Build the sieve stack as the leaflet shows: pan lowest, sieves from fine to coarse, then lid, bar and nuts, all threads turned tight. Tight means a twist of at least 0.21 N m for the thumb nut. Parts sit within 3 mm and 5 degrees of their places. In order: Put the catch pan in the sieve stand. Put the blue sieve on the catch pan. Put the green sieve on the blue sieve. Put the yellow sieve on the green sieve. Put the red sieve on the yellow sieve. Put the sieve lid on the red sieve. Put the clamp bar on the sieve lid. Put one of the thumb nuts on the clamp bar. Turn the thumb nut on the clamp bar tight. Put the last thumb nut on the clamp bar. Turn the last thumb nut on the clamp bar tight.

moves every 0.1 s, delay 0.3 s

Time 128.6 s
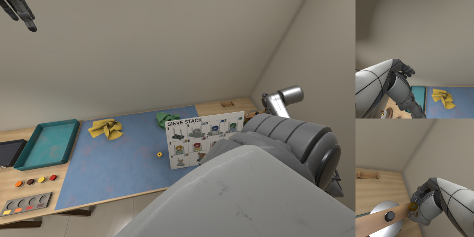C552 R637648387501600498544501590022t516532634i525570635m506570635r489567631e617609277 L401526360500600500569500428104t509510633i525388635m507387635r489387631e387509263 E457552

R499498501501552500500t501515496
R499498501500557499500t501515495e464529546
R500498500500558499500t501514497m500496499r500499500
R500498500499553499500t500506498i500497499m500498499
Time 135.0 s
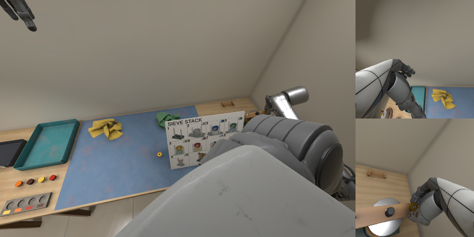C552 R636648387501600498526501597022t515531634i525569636m507570636r489568631e623601275 L401526360500600500569500427104t509510633i525388635m506387635r489387631e387509263 E457552

R500498500501539500500t501516495i499491497m500494498r500499500
R500498500501550500500t501516496r500498500
R500498500501554500500t501515496
R500498500500555500500t501515496
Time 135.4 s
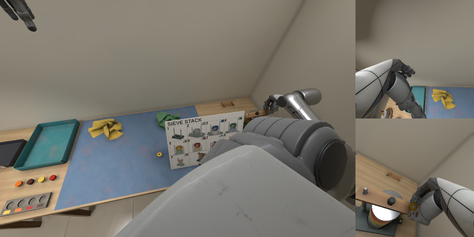C552 R636648387500600499511501599020t516532634i525568635m507570635r489566631e625598274 L401526360500600500569500428104t509510633i525388635m506387635r489387631e387509263 E457552

R500498499499556499500t501515496
R500498499499556499500t501513496i499493498m499496499
R500497499499551499500t500505499i499497500m500498500
R500497499499543499500t500499500i500501500m501500500e474507548
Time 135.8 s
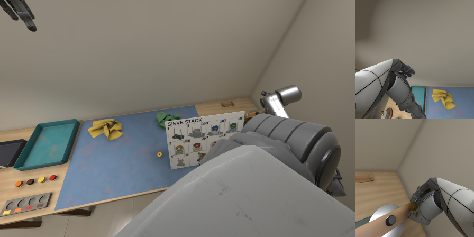C552 R637648387499600500574501567020t516533634i525568635m507570635r489564631e611615282 L401526360500600500569500428104t509510633i525388635m506387635r489387631e387509263 E457552

R500498498499528499500m500501500r500501500
R499498498499513499500r500502500
Rt500499500i500501500m500501500r500502500
Rt500498500i500502500m500502500r500503500
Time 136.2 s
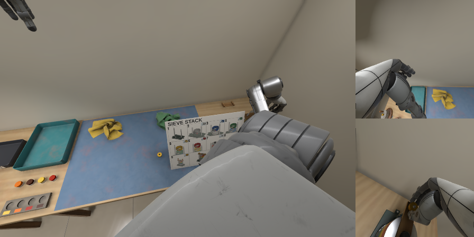C552 R637648387499600501600501498023t515531634i525569635m507571635r489564631e597623303 L402526359500600500569500427104t509510633i525388635m506387635r489387631e387509262 E457552

Ri500502500
hold
R500499499500496500500
R501499499500491500500t500499500r500501500
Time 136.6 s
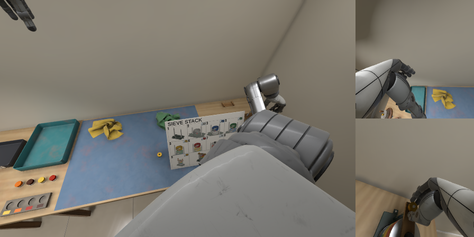C552 R637647387500600500600500492025t515530634i525571635m507572635r489567631e596623305 L402526359500600500569500428104t509510633i525388635m506387635r489387631e387509263 E457552

R501499498500478500500r500505500
R500499498500464500500t500499500i499501500m500501500r500506500e523492464
R500499497501455501500t500499500
R500498497501452501500
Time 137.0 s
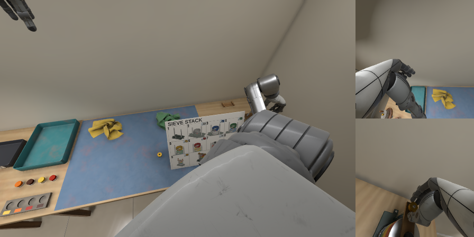C552 R637648387500600500600500501028t515529634i525572635m507573635r489569631e599622300 L402526359500600500569500427104t509510633i525388635m506387635r489387631e387509263 E457552

R501498498501451501500
R500498499501451501500t500501500m500499500r500499500e533469464
R500498499501451501500t501504500i500496500m500496500r500495500
R500498498502451501500m500495500r500495500
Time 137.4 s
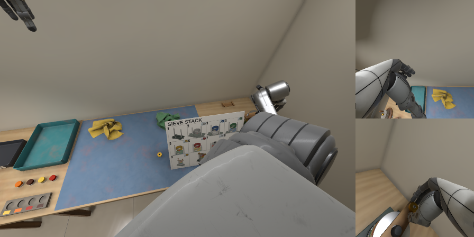C552 R637648387500600499580500560030t515528634i525573635m507574635r489574631e611616284 L402526359500600500569500428104t509510633i525388635m506387635r489387631e387509263 E457552

R501497498502455502500t501504500i500495500m500495500r500496500
R501497498502462502500i500500499m500500499r500496500
R501497499501485501500t501509498i500497499m500499499
R500498499501514501500t501515495i499494498m500497498
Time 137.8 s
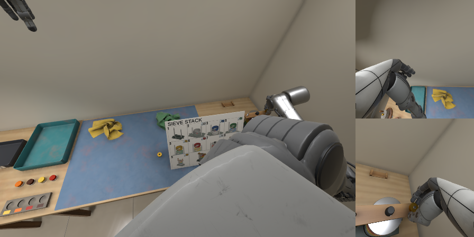C552 R636648387501600498532501595024t515530634i525570635m507571635r488570632e621603275 L401526360500600500569500427104t509510633i525388635m506387635r489387631e387509263 E457552

R499498499501537501500t501516495i499493498
R499498500501549500500t501516495i499492498m500495499r500499500
R500498500500554499500t501515496i499491498
R500498500500556499500t501515496r500499500
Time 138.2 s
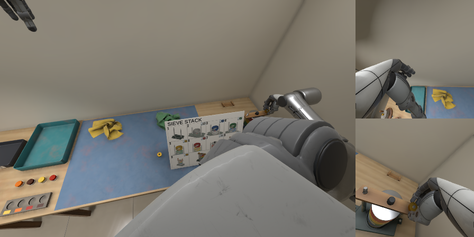C552 R636648387500600499510501600021t515532634i525569635m507570635r489566632e626596274 L401526360500600500569500428104t509510633i525388635m506387635r489387631e387509263 E457552

R500498500500556499500t501515496
R500498499500555499500t501514496i499493498
R499498499499551499500t500506498i500497499m500498499
R499498499499544499500t500500499i500501500m500501500
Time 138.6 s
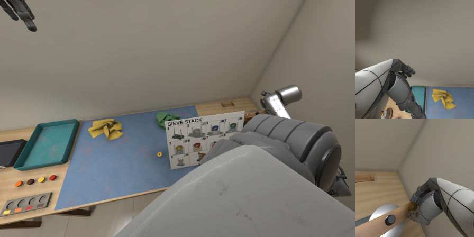C552 R637648387499600500579500561020t516532634i525568635m507569635r489565631e609617286 L401526360500600500569500428104t509510633i525388635m506387635r489387631e387509263 E457552

R499498499499519499500t500499500r500501500
R500498499499488499500i500501500m500501500r500502500e509495491
R501498498499464500500t500499500i500501500r500502500
R501498497500452501500t500498500i500502500m500501500r500503500
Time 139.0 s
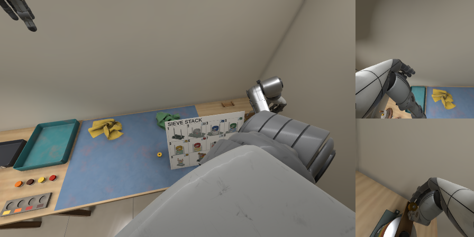C552 R637648387500600501600500500023t515531634i525570635m507570635r489565631e599622301 L402526359500600500569500427104t509510633i525388635m506387635r489387631e387509263 E457552

R500499497501446501500t500498500i500503500m500502500r500503500e534477452
R500499498501444501500t500500501i500499500m500499500r500501500
R500498498501445501500t501504500i500496500m500495500r500499500
R500498499501446501500t501505500
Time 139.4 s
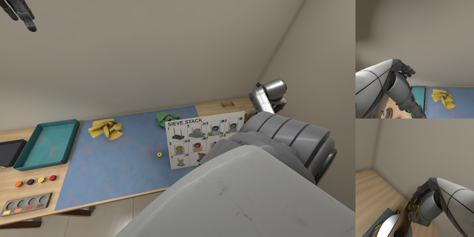C552 R637648387500600499587501549026t515529634i525571635m507572635r488568631e610616286 L402526359500600500569500427104t509510633i525388635m506387635r489387631e387509263 E457552

R500497499502450501500t500505499i499499499m500499499r500497500
R500497498502457502500t501510497i499496498m500498498
R501497498502482502500t501517495i499494498m500497498
R501497500502512501500t501516495i499493498m499495498
